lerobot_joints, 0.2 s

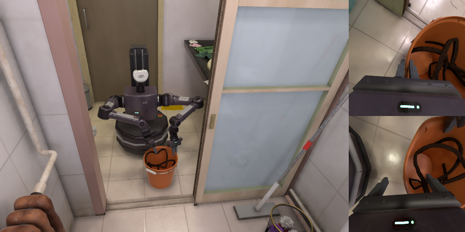R joints 106 12 -108 107 -54 5 -107, 406 87 251, 7 30 -95, 91 37 19, 104. L joints 114 64 -123 124 -64 -18 -7, 471 264 242, 39 4 -92, 42 -90 14, 11. Torso joints 30. Camera 1818 22 1556, -82 13 -56, 13 99 4
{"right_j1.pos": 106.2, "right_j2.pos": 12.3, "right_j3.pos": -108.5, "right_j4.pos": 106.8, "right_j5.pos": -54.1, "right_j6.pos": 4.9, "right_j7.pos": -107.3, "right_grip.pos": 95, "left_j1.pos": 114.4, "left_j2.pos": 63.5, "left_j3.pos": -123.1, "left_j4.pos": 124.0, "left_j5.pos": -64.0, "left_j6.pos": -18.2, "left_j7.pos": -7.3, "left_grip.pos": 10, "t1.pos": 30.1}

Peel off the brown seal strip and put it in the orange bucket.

{"right_j1.pos": 107.3, "right_j2.pos": 14.9, "right_j3.pos": -107.5, "right_j4.pos": 109.3, "right_j5.pos": -53.6, "right_j6.pos": 4.5, "right_j7.pos": -107.5, "right_grip.pos": 95, "left_j1.pos": 114.4, "left_j2.pos": 63.1, "left_j3.pos": -123.1, "left_j4.pos": 123.9, "left_j5.pos": -64.4, "left_j6.pos": -18.2, "left_j7.pos": -7.2, "left_grip.pos": 0, "t1.pos": 30.0}
